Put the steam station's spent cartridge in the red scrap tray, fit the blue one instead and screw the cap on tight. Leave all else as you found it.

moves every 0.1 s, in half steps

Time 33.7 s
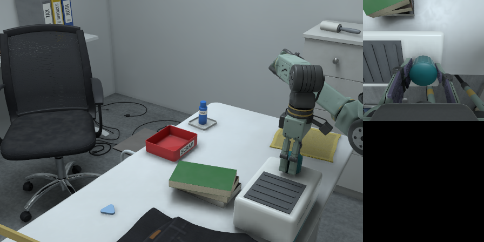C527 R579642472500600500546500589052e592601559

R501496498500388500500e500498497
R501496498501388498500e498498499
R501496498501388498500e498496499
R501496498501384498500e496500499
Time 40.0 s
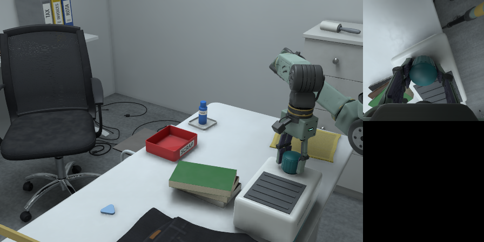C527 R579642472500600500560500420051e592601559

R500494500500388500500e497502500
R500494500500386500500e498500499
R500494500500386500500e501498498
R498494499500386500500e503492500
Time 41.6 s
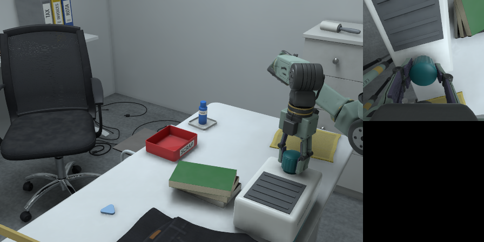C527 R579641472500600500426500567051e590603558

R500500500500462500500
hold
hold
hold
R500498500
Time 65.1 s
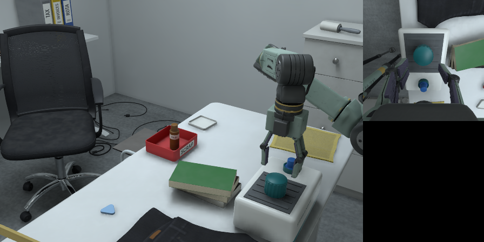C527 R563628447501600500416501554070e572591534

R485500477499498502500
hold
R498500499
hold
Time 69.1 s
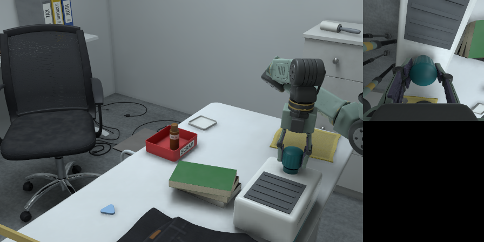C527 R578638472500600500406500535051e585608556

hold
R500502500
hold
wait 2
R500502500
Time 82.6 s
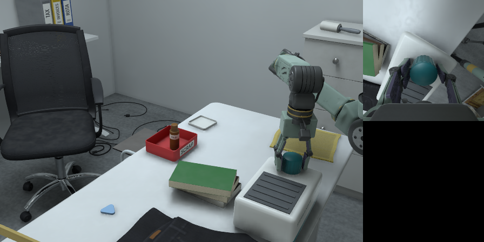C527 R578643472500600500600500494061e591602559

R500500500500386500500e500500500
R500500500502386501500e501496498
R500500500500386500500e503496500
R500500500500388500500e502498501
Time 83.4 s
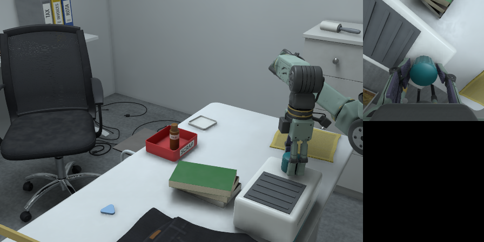C527 R578642472500600500485500599061e591602559

R500500500500414500500
R500500500502456501500e491508496
hold
R500500500500500500500
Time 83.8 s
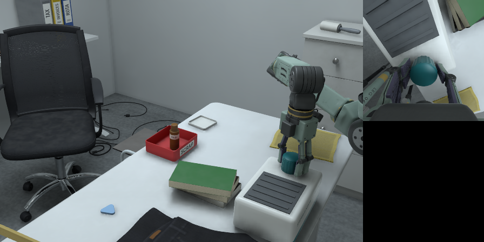C527 R578643472500600500447500585061e590603558

R500500500500502500481
hold
R500500500500500500500
hold
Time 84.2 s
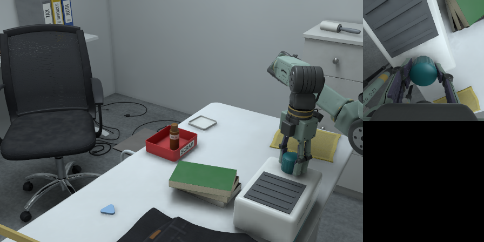C527 R578643472499600500448499585052e590603558

hold
hold
hold
hold
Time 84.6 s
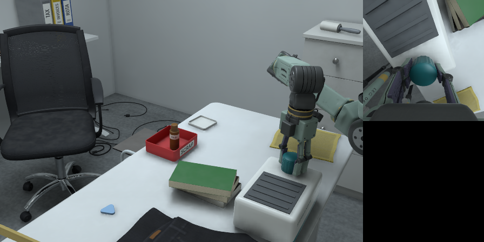C527 R578643472500600500448500585051e590603558

R500500500498524499500
R500500500498568499500
R500500500498600499500
R501502498500610500500
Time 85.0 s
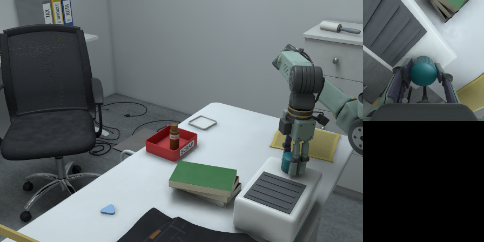C527 R578643472500600500488500599051e595596559

R501502498500610500500e522472504
R501502498497612500500e507496500
R501502498499612502500e499504502
R501502498499612502500e497506500
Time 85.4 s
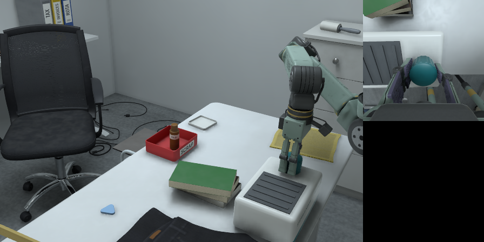C527 R578643472500600501565499576051e599591559

R500502497497610500500e496508502
R500502497497610500500e503500502
R500502497499612502500e500504503
R498502499499610502500e502504501
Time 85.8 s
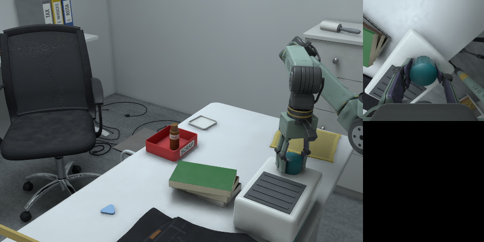C527 R579643472501600500600499506051e599591559

R498502499499612502500e499504502
R498502499500610503500e497504500
R498502499500608503500e496506499
R498502499500612503500e500498500
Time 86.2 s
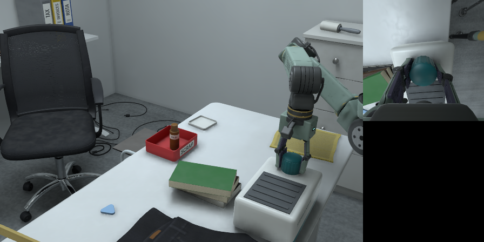C527 R579643472501600500572499430051e599592559

R498502499500610503500e498500499
R498502499500608503500e501498498
R497502500502612501500e498500499
R497502500502612501500e496500499
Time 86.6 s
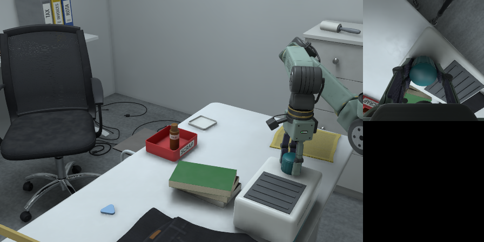C527 R579643472500600499499499400051e599592559

R497502500502606501500e494502498
R497502500502596501500e501494498
R497500500500584500500e498502499
R499500502500570500500e500500497
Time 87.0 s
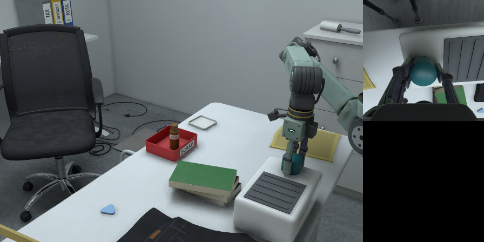C527 R579643472500600499433500426051e599592559

R499500502500556500500e496506499
R499500502500542500500e496506499
R499500502500526500500
hold
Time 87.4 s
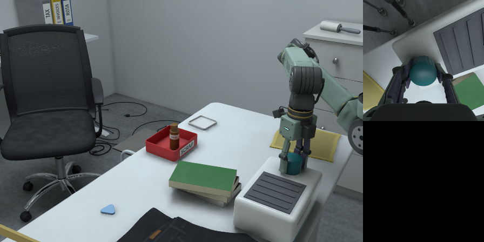C527 R578643472500600500414500449052e598593559

hold
R500500500500512500500
R500500500502520501500
hold
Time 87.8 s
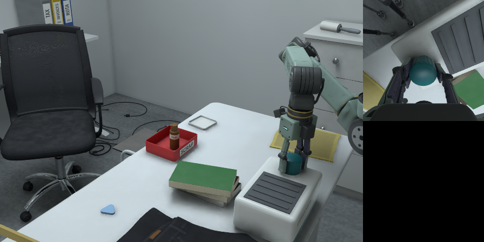C527 R578643472500600500411500454052e599591559

hold
R500500500498506499500
hold
R500500500498504499514
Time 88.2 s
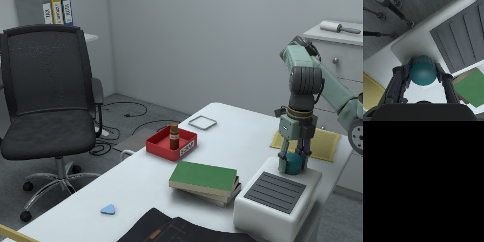C527 R578643472500600500410500456051e600591559

R501500498500504500500
Re497502500
R500500500
hold
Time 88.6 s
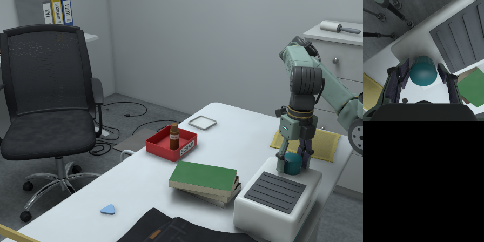C527 R579643472500600500409500458065e599591559

hold
R500496500500500500514
R500478500
R500454500
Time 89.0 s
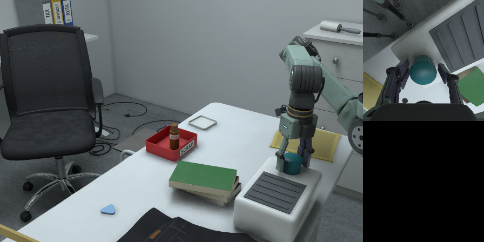C527 R578641472500600500409500458071e599590559

R500428500
R500416500e505474489
R500426500e503480490
R500448500
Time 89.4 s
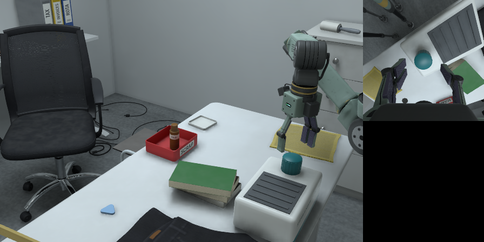C527 R578625472500600500409500458080e601585557

R500474500
R500492500
hold
hold
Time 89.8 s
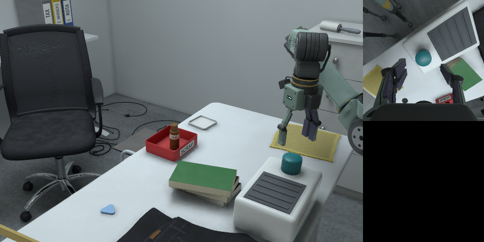C527 R578622472500600500409500458080e601584556

hold
hold
hold
hold
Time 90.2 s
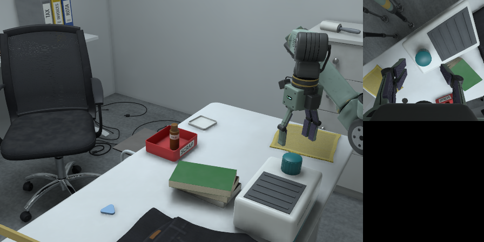C527 R578622472500600500409500458080e601584556

hold
hold
hold
hold
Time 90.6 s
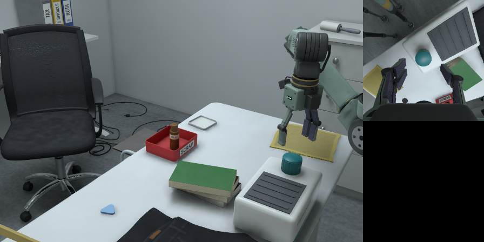C527 R578622472500600500409500458080e601584556

done
